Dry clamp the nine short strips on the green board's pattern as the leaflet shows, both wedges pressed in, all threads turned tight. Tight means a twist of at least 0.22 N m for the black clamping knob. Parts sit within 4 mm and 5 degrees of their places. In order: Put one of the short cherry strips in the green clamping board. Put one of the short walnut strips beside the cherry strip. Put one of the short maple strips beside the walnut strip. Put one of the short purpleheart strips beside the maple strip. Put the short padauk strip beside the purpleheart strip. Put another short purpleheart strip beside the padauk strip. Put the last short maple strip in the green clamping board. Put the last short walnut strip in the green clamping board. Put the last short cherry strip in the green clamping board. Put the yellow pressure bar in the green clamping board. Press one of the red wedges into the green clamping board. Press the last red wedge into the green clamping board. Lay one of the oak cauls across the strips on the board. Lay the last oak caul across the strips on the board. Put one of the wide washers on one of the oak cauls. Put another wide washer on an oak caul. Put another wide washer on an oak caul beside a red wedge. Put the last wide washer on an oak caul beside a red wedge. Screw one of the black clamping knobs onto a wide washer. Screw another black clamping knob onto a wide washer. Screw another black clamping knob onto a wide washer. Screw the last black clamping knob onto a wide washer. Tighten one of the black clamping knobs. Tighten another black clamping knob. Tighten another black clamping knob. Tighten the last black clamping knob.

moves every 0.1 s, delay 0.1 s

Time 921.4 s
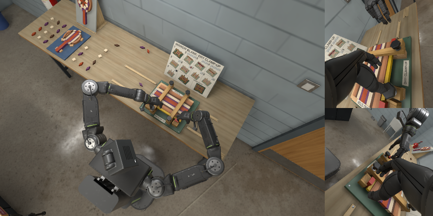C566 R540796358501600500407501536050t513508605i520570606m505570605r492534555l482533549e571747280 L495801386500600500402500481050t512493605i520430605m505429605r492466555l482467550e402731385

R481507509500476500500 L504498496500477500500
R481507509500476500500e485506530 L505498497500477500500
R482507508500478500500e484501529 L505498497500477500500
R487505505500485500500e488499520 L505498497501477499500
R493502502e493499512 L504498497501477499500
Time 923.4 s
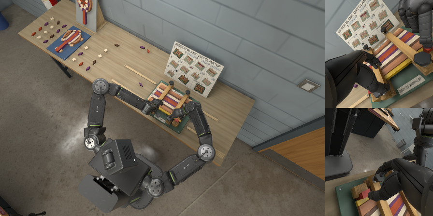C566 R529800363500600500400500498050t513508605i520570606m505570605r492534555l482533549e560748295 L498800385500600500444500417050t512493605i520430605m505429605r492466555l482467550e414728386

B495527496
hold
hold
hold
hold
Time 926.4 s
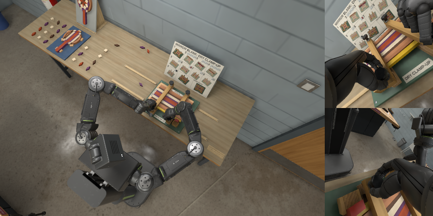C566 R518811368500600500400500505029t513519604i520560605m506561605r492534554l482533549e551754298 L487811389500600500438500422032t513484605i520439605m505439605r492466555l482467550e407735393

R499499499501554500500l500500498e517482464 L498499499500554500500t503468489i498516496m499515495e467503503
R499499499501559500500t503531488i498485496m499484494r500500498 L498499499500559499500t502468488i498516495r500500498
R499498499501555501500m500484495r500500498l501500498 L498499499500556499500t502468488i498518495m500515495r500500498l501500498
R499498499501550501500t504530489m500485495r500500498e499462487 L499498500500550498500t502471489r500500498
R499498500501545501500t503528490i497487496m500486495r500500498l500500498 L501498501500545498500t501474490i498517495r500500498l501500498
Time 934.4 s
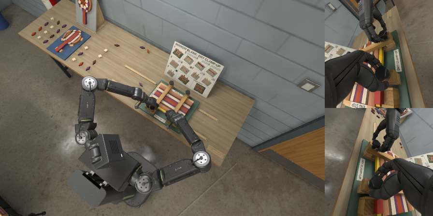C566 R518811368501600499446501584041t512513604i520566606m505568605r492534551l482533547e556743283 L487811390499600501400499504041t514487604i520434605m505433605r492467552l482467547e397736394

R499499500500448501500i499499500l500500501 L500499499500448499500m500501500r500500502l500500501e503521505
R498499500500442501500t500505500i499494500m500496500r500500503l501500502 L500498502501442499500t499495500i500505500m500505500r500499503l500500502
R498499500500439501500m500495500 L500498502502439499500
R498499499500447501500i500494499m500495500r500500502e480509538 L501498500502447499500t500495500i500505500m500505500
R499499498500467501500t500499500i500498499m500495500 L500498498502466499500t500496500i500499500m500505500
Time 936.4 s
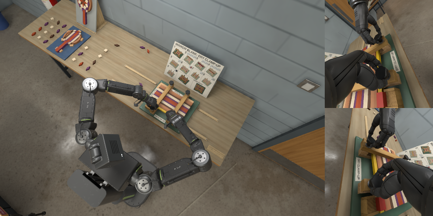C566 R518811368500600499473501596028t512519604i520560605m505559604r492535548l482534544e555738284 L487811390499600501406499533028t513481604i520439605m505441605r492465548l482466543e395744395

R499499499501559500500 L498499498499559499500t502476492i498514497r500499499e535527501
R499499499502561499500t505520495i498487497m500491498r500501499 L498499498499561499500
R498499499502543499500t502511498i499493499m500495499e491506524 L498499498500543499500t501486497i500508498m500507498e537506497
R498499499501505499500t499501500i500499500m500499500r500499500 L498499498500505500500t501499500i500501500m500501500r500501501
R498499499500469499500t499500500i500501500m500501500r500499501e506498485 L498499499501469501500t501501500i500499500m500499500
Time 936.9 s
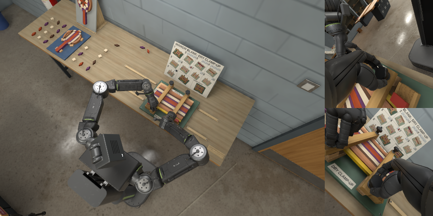C566 R518811368499600500546500589029t512518604i520560606m505559605r492536547l482535543e553739291 L487811390500600499455501589029t512481604i520439605m505440605r492464547l482465542e407755395

R498500498499447499500t500500499i500502500m500502500 L498499499501447500500t501501500i500498500m500499500e465483502
R498500499500442499500t500499500i500502500m500502500 L498499499501441499500t501501500i500498500m500498500
R500499499500444500500t500497500i500502500m500502500e502492490 L498499499500443499500t501502500i500497500e476466497
R501498501501449501500t500496500i500503499m500503499r500500502l500499502e505513493 L499499499500447498500t500503500i500497500m500497500
R501497502502452501500t501497500m500504500r500500503l501498503e508535494 L499498498500451498500m500497499e501456492
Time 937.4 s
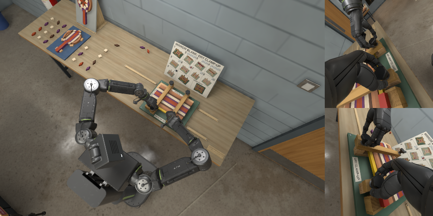C566 R517811367501600498475502597036t511515604i520564606m505564605r492535548l482535543e554736285 L487811390498600501407498536035t512484604i520436606m505437606r492465548l482465542e397746396

R500498501502453501500i500501500m500502500r500499503l500499504 L500498497500454499500i500500499m500498499e502475495
R500499499501452501500m500499500r500498503 L500498496499454499500t500501500i500501500r500501502l501502502
R499500499500448501500m500498500r500498503l500500502 L500499498500448499500r500501505l500502504
R498499499500443501500t500504500i500496500m500497500r500500504l500500503 L500498500501443498500t501496500i500503500m500503500r500501507l500502507
R498499499500439501500t500505500i500494500m500496500 L500498501501439498500t501495500i500505500m500504501
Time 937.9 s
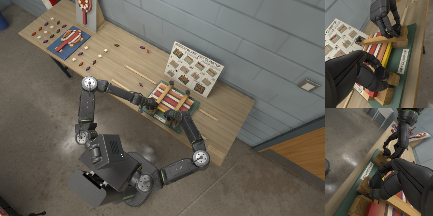C566 R518811368501600500412501548038t512514604i520564606m505565605r492533554l482533548e555753288 L487811389498600499410498456037t512485604i520436605m505435605r492466552l482467547e398738394

R499499499500450501500i500494500m500496500e482511536 L501498500501450498500t500495500i500505500m500504501
R499500499500487500500t500501500i500495500m500496500 L501498499501487499500t500499500i500505500m500504500
R499500499500525499500t500499500i500499499m500496500e508489485 L500499498501525500500t501497500i500501500m500501500e487498500
R500499499500550499500t501508499i499495499 L498500498500550501500t503483497i499505499m500506498r500500499l500499499
R500499498501558500500t502521495i498489497m500493497r500500498l501500498 L498500498500558500500t503471491i498511497m500511496r500500497l501500498
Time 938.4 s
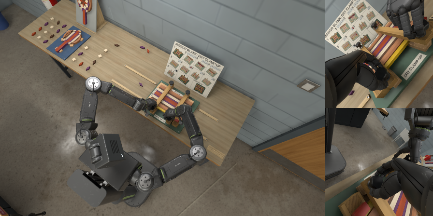C566 R518811368501600500405501530032t512515604i521560605m505560605r492534555l482533550e553755294 L487811389499600500420499440032t513484605i520440605m505439605r492466555l482468550e401739394

R500499499501556501500t504531489i498484495m500487494e508471475 L499499500500556499500t502468488i498516495m500515494l501500498
R500499499501552501500t504531489i498483495m499485494r500500497 L500498501500551498500t502472489r500500498l501500498
R500498499501550500500i497482495m499485495l500500498e497462493 L501498501500549498500t502472489i499519495m500518493r500500498l500500498
R499498498501549500500r500500498e497480498 L501498500499549498500t501473490i498518496r500500498l500500498
R498499499501551500500t503528490i497483495r500500498l500500498 L500498500499552499500t500475491i498516496m499516495r500500498l500500498
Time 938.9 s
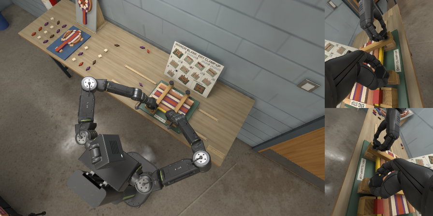C566 R518811368501600499456501590028t513519604i521559605m504560605r492533552l482533547e556742284 L487811389498600501401498515028t514480604i521439605m506439605r492466551l482467546e395738394

R499499499501555500500t502525492i498484496m500487496r500500498l501501498 L500498499499556499500t500477493i498513497m499513496r500500498
R500498500502559500500t502521493i499486496m500489496r500500498 L500498499499560499500t499481495i498512497m499511497r500500498l500499498
R500498500502561499500t502518495i498488497m500490497r500500498l500500498e489505529 L500498499498561499500t499484496i498510498m500509497e542524499
R499498500502549499500t501512497i498492498m500494498l500500499e487498529 L500498499498550499500t499490497i499507498m500506498e540511497
R499498500501513499500t500503500i499498500m500499500r500500501l500500501 L500498499499513499500t500497500i500502500m500502500r500500501l500501501
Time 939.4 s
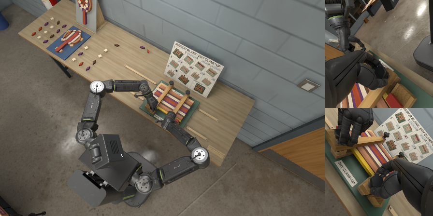C566 R518811368499600500543500590029t512518604i520559605m505560605r492533549l482534544e553742291 L487811390499600501451499587029t513481605i520439606m505439606r492467549l482466544e407754395

R499499499500475499500t500501500i500501500m500501500e505495487 L499498499500475499500t501500500i501500500m500499500e483491501
R499499498499450499500t501500500i500502500m500502500 L499498499500450499500t500501500i500499500m500499500
R500499498500441500500t500500499i500503500m500503500 L499498498500442499500t500501500i500498500m500499500e466475500
R500499499501443501500t499498500i500502500m500503500 L500499499499444499500t500502500i500498500m500498500
R501498501502447501500t499495500i500504500m500505500r500500501l500500501 L500499499499447499500t500506500i500496500m500495500r500500501l500500501e489458494
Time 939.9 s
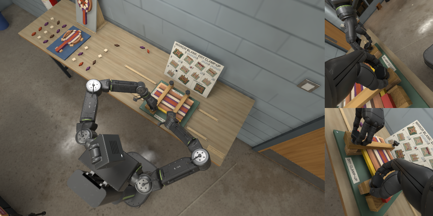C566 R518811367501600498486502599034t513517604i520563606m504564605r492533551l482534546e555739284 L487811390499600501411498546034t513483605i521436606m505436606r492467550l482467545e397746395

R500497501502451501500t500496500i500503500r500500502l500499502e506523496 L499499498499451498500t500504500i499498500m500497500r500500503e501454491
R500497501502453501500m501501500l500499502 L499498497500454499500m500500499l500499503e503466493
R500499499501454501500m501498500r500500502l500499502 L499498496499456499500i499501499r499500503e498495499
R500500499501450501500i500499500r500500502 L500498497500451499500t499500500r499499503l500500503e499517504
R499500500500445501500t500502501i500497500m500498500r500500503l500500502 L500499500501445499500t499497500i500503500m500502500l500501503
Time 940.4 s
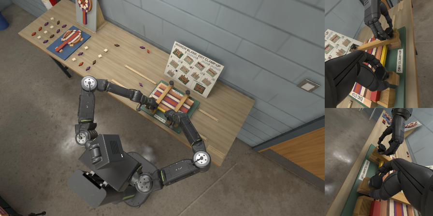C566 R518811368501600499424501565040t512513604i520566606m505566605r492533553l482533548e556750285 L487811389498600499403498477039t513487605i520435605m505435605r492467554l482467548e396737394

R498499500500441501500t500505501i500494500m500495500 L501498502501440498500t499495500i500505500m500505500r500500502
R498499500500441501500t500505500i500493500m500495500e479514542 L501498501501441498500t500495500e534506500
R499499499501457501500t500506500m500495500 L501498500501456499500t500495500i500505500m500505500
R499499499500477500500t500505499i499496499m500498499 Lt501496499i500502500m500501500
R499499498500492499500t501517496i499490498m500493498r500501498l500500499 L499499499501491500500t503483496i499507499m500506498r500499498l501499498
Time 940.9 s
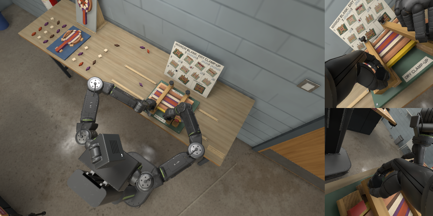C566 R518811368499600500400499502031t513517605i521561606m505561606r492533556l482533550e551756297 L487811390500600499440500420031t511484605i520440605m505440605r492467556l482468550e404740394

Rt502527491i498484496m499488496r500500497l501500498 Lt505471490i499512496m500511495r500500497
Rt503531489i498483495m499487495 Lt505467488i498515496m500513495l501500498
Ri498483495m500487495r500500498l501500498 L500499499i498516495m499514495r500500498l500500498
R499499499500502500500t502527491i498485495m500489496r500500498l500500498 L500499499500502501500r500500498
R499499499500518500500t502524493i498486496m500491497r500500498e507496489 L500499499500519501500t505471489i498514496m500512496r500500498l501500498
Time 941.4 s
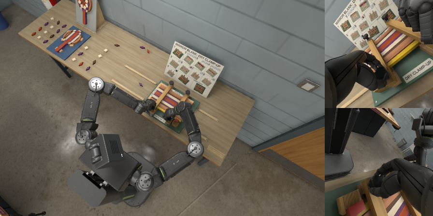C566 R518811368500600500400500498028t513518605i521559606m505559605r492534552l483533547e550756299 L487811389500600500443500417027t511481604i520440605m505442604r492466552l482467547e406741394

R500499499500538500500t502520494i498489497m500492498r500500498l500500498 L500499499500538501500t505474492i499512497m500510497r500500498l501499498
R500499499500554500500t502517496i498490498m500494499r500500498 L500499499500554500500t505477493i499511497m500508497r500500498
R500499499501559500500t502514497i498492498m500495499r500500498l500501498e515478465 L499500499499559500500t504480495i499510498m500508498r500500498l500500498e474493499
R500499499501558501500t501513497m500496498r500501498 L499499498499557499500t504482495i499509498m500507498r500500498l500500498
R500499499501554501500t501511498i498492499m500496499l500501498 L500499499500553499500t503483496i499510498r500499498e492502500
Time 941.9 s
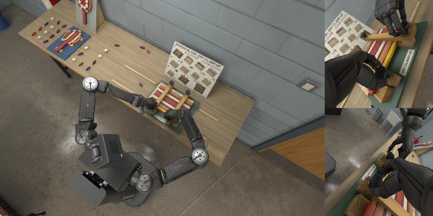C566 R518811368501600499423501564029t512518605i521560606m505559605r492534549l482534544e556749286 L487811389498600500403498475028t512480604i520439605m505440605r492466549l482466544e396738394

R500499498501550501500t501514497i498491498m500495499e497464492 L500499499500550498500t503484496l500499499e493525504
R499499498501548500500t502519495i498488497m500492498r499501499l500501499e498477495 L500499499500549499500t503482495i499512497m500509497
R498499498500549500500e499495500 L499499499499550499500t503481494r500499499
R499499499501553500500 L499499498499553500500t502479494i499513497m500510497
R500499499501558500500r500501499 L499499498499557500500t501476492i499515496m500511496
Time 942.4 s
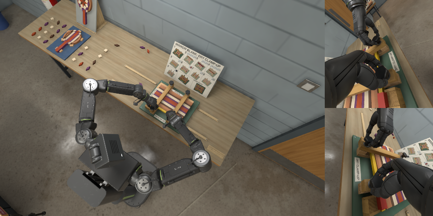C566 R518811368500600498487502599028t511519604i520560606m505560605r491535548l482535543e556741284 L487811390499600501412499547028t514480604i520438605m504441605r492465547l482465543e396750396

R499499499502561500500e491508526 L499499497499561499500t501475491i498516496m500512496r499499499
R499499499501557500500t503514497i499490498m500493498e485499534 L499499497499558499500t501480494i499513497m501510497e547510497
R499499499501525499500t501506499i500496499m500498499 L498499498500525499500t501492498i500505499m500504499r500499500
R499499499500486499500t499500500i500501500m500501500r500499500 L498499498501485500500t501500500i500499500m500499500r501501500
R499499498500456499500t500499500m500502500e508496478 L498499499501455501500t501501500i500498500e468483503
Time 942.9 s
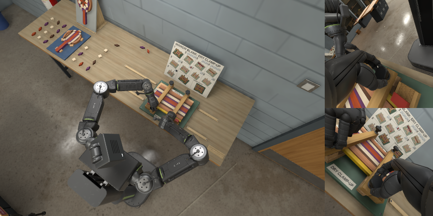C566 R518811368500600500540500592031t511517605i521560606m505560605r492535547l482535543e553741290 L487811389500600500449500586030t512482604i520438605m504440605r492464547l482465543e406755395

R499499498499443500500t500499500i499502500m500502500 L498499499501443500500t502501500i500497500m500498500
R500499499500443500500t500498500i500502500m500502500 L499499499500442499500t502501500i500497500m500498500e470467498
R500498500501446501500t500496500i500505500m500503500r500500501l500500501 L499499499500445499500t501503500i500496500m500497500
R501497501502450501500t501497500m500503500r500500503l500499503e505519496 L499498499500449498500i500498500
R500497501502453501500i500502500r500499503l500499502 L499498498500453498500t500503500i500501500r500501501l500501502e501465493
